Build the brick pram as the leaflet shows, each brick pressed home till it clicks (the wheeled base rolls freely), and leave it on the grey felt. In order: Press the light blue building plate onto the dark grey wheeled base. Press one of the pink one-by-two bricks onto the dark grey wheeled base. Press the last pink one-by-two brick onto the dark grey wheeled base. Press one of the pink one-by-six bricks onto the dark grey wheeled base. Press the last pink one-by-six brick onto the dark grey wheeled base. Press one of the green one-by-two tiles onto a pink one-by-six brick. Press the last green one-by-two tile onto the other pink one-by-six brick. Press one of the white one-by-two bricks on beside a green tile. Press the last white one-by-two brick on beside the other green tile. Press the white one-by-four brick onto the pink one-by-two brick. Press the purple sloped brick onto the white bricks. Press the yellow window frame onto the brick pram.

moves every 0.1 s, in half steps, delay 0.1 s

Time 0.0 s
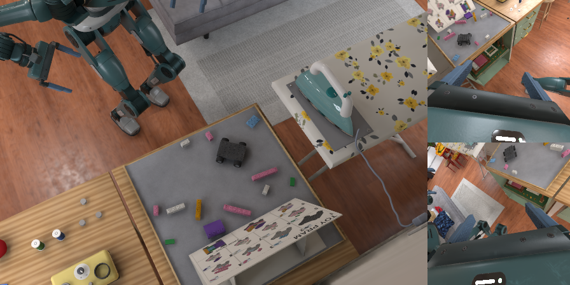C564 R390770442576565505482529406110e296763485 L476775515482564425412525541110e510795600

hold
B504499501
B514497505
B527493510
B540490515
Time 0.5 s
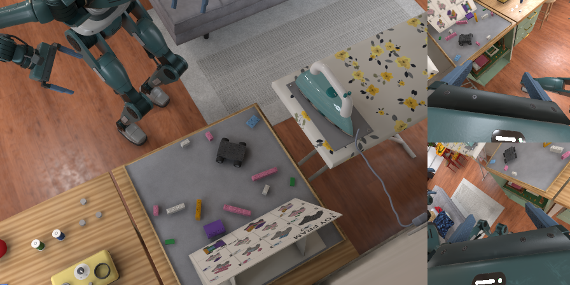C564 R393770440576565506483529406110e297763482 L478775513483563425412525540110e511795599

B550488518
B558487520
B561486521
B560486521
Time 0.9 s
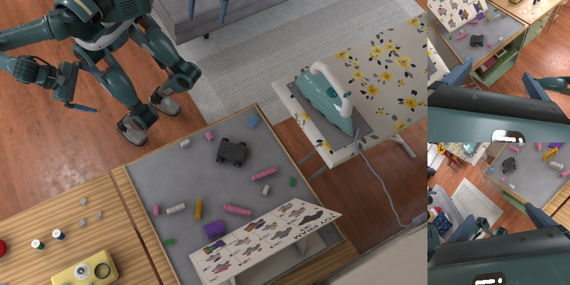C564 R415770422576565510488529405110e315763461 L496775500487564424410525536110e522795588

B555487520
B549489518
B539492514
B526494509
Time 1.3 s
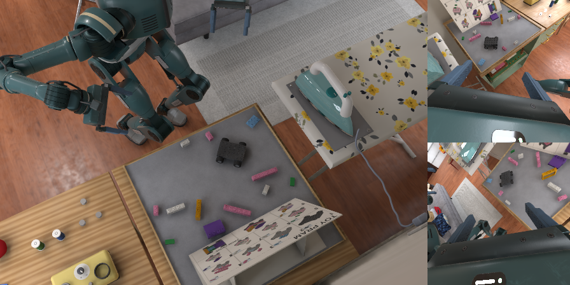C564 R438770405575565515494529404110e337763437 L515775487492564423408524530110e536795577

B512497504
hold
hold
hold
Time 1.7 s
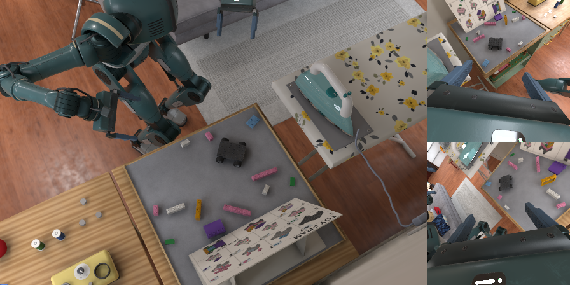C564 R443770401575565515495529404110e344763431 L518775485492564423408524529110e541795574

hold
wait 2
R500502500 L500502500
R500512500e500512500 L500512500e500512500
R500528500e500528500 L500528500e500528500
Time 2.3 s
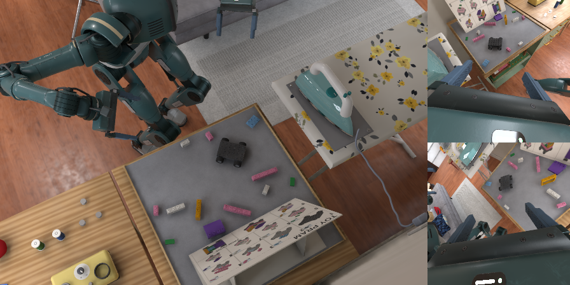C564 R443771402575565515495529404110e344763431 L518775485493564423408525529110e541796574

R500542500e500540500 L500542500e500540500
R500550500e498544502 L500550500e497548505
R500552500e499542504 L500552500e495548505
R500542500e498540502 L500542500e498542502
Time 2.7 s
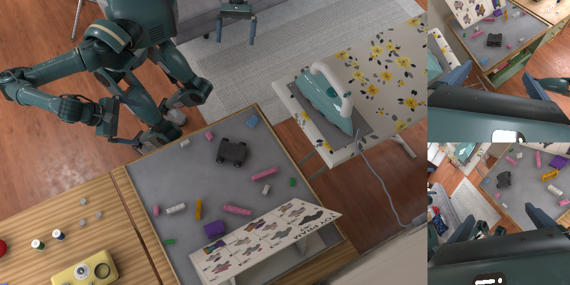C564 R443780402575565515495529404110e344771431 L518785485493564423408524529110e540804574

R500538500e500540500 L500538500e502538498
R500540500e500542500 L500538500e502540498
R500536500e502540498 L500536500e502538498
R500524500e503536495 L500524500e505528493
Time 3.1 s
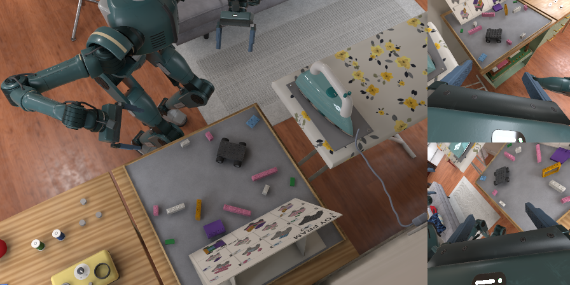C564 R443789402575565515495529404110e344779432 L518794485493564423408525529110e540813575

hold
hold
hold
hold
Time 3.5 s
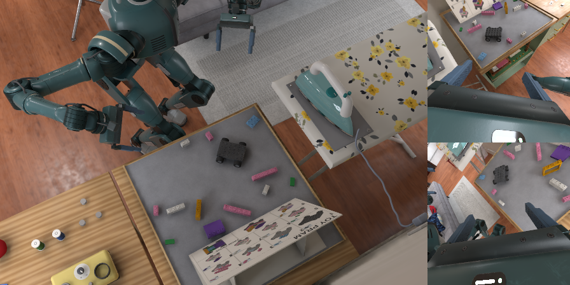C564 R443791402575565515495529404110e344784431 L518796485493564423408525529110e541816573

hold
R534514515496490501460 L500502500
R569528528494482499460
R587536535492478500460
R588534536492476500460
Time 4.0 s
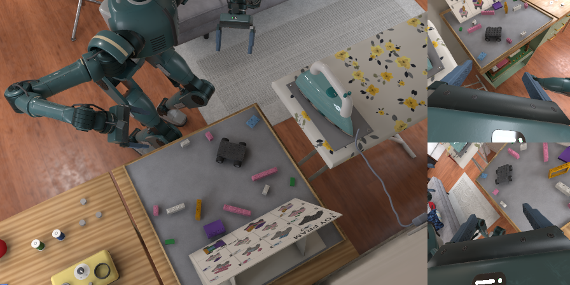C564 R450794404574565519501526404095e347783426 L518796485493564423408525529110e541816574

R588534538492476500468
R590536536492476500500
R588536536491476498500
R590536536493476497500
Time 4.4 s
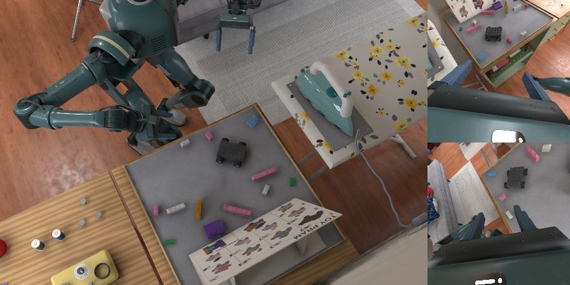C564 R470801412569567528519520404059e359781410 L518796485493564423408525529110e541816574

R590536536492478500500
R590536536492478500500
R588534536491476498500
R587534535491476498500
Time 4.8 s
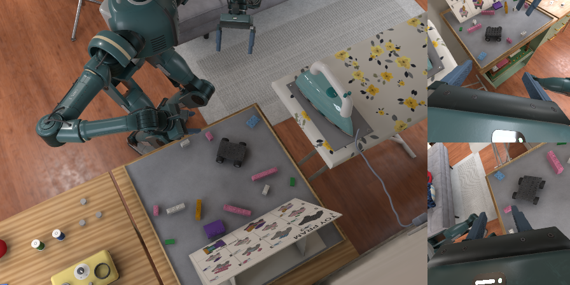C564 R489809420564568535535515408054e380783396 L518796485493564423408525529110e541816574

R587534535492478500500e608516469
R589536534492478500500e612514478
R589534534491476498500e612516488
R589534534491476498500e610520497
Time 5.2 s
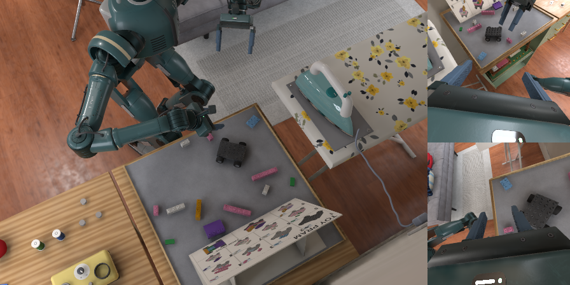C564 R508817428557570542551510415054e404787389 L518796485493564423408525529110e541816574

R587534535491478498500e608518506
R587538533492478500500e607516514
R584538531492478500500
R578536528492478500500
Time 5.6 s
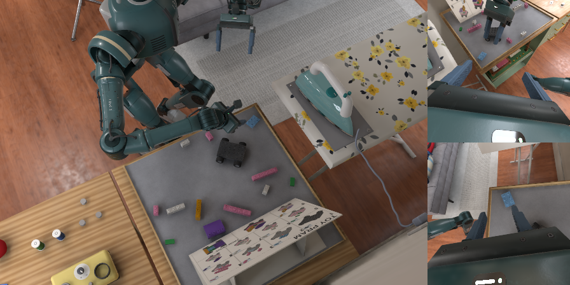C564 R527824436549573548566504425054e427791390 L518796485493564423408525529110e541816574

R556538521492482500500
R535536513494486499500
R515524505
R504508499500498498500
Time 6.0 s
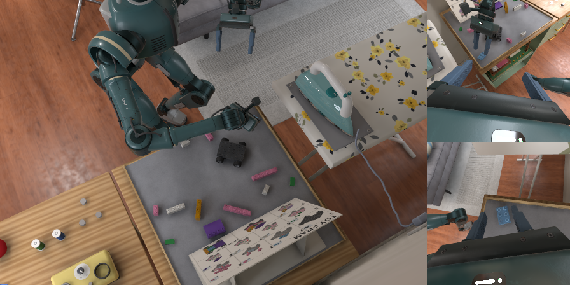C564 R539832441542575550576501435054e443794395 L518796485493564423408525529110e541816574

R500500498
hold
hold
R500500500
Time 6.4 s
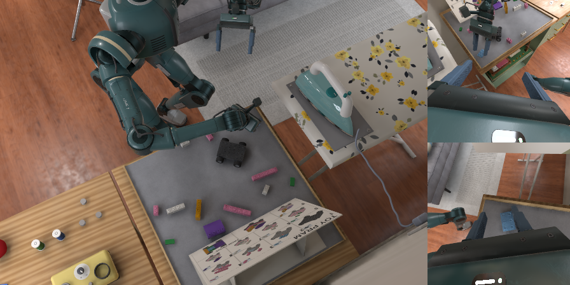C564 R540833441542575550577500436054e444795396 L518796485493564423408525529110e541816574

hold
hold
R500510492
R499518484498502500500
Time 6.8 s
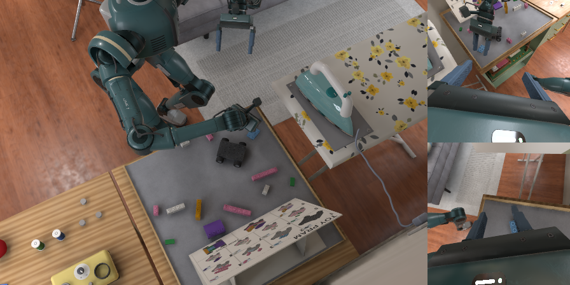C564 R540833441543575550577500436054e444795396 L518796485493564423408525529110e541816574

R500522480
R500522482
R499526488500502502500
R499526496
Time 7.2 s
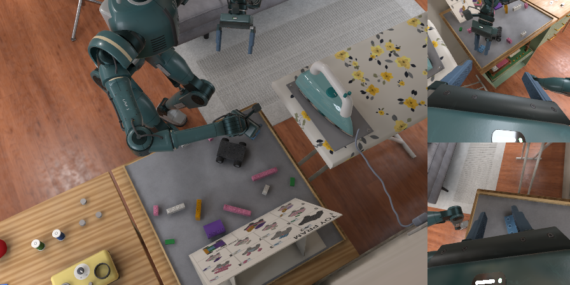C564 R540838437543576549576500435054e443797395 L518796485493564423408525529110e541816574

R500516500
hold
R498510498498500502460
R498510498498500502460
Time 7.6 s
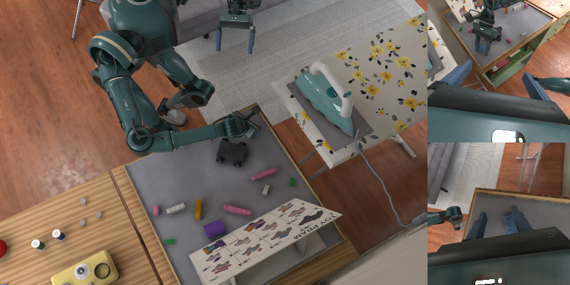C564 R540840437543575549576499434054e442798396 L518796485493564423408525529110e541816574

R498508498500500502460
R496506501500500502460
R497506503501500504466
R497506503
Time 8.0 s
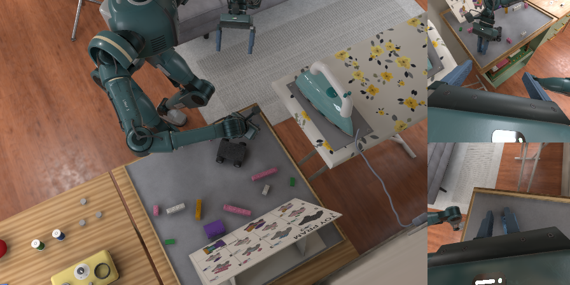C564 R540840436544575549575499434021e442798396 L518796485493564423408525529110e541816574

hold
hold
hold
hold
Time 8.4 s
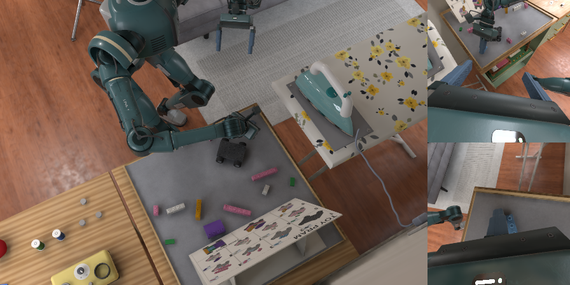C564 R540841437543576549575500434000e443798396 L518796485493564423408525529110e541816574

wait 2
R500490500
R500478500
R500468500
R500468500500500498540
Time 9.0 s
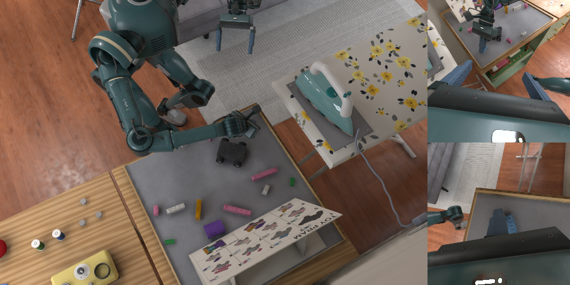C564 R540838437543576549575500434000e443797396 L518796485493564423408525529110e541816574

R502474500500500500540
R500484500500500500540
R500492500500500500540
R500496500500500500538
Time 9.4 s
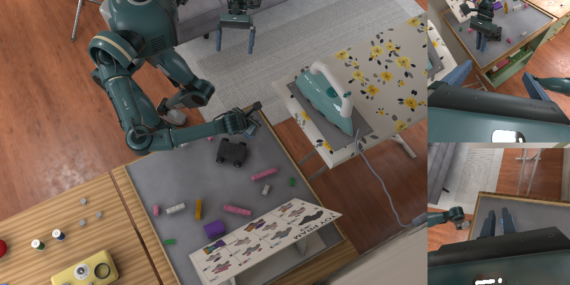C564 R540833437543576549575500434021e443795395 L518796485493564423408525529110e541816574

hold
hold
hold
R500502500
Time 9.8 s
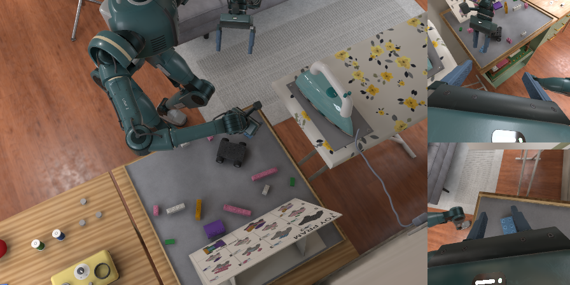C564 R540833436543576549575500434054e443795395 L518796485493564423408525529110e541816574

hold
hold
R502500498500514500516
R503500495500528500500
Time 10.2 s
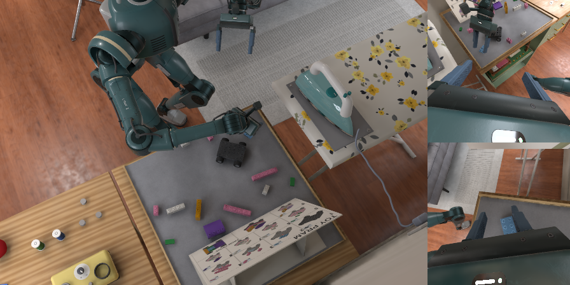C564 R540833436543576549575500433055e443795395 L518796485493564423408525529110e541816574

R502500491500534500500
R502500491500536500500
R500500492500538500500
R501498494500536500500e489482494
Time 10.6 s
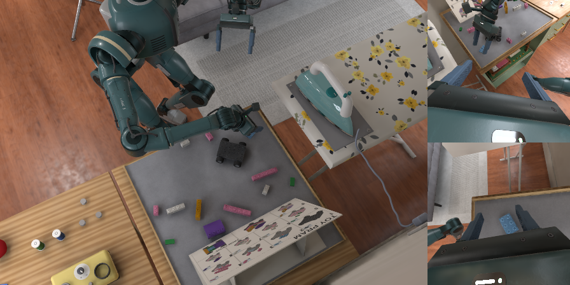C564 R540833435554576536555500416070e439793394 L518796485493564423408525529110e541816574

R501500494500536500500
R503500493500536500500
R500502492500538500500
R500500492500538500500
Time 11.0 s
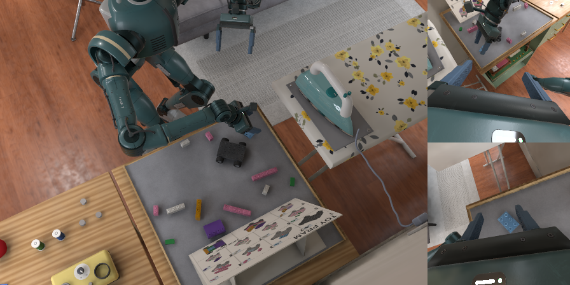C564 R541833433562576520531500405070e438790393 L518796485493564423408524529110e541816574

R500500492500536500500
R498500492500536500500
R498500492500536500500
R498500492500536500500e518498506
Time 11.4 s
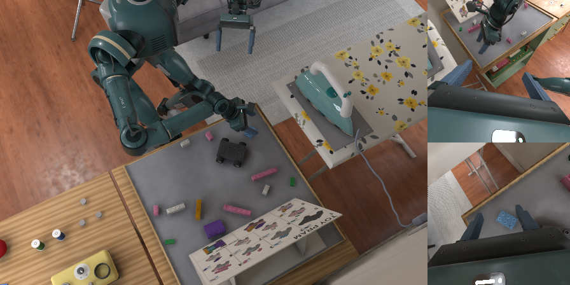C564 R540833431565576502504500400070e439790393 L518796485493564423408524529110e541816574

R498500492500538500500e522494508
R498500492500538500500
R498500492500538500500
R496500493500536500500
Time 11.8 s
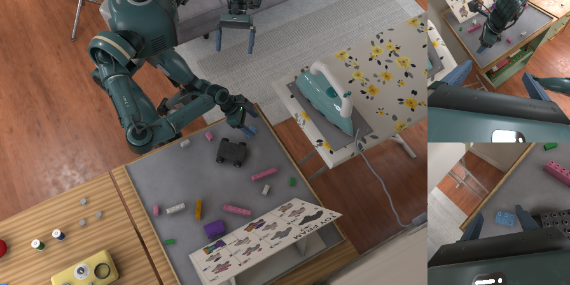C564 R540833430564576484476500403070e443790395 L518796485493564423408525529110e541817574

R496500493500536500500
R496500491500536500500
R496502493500536500500
R496500493500532500500
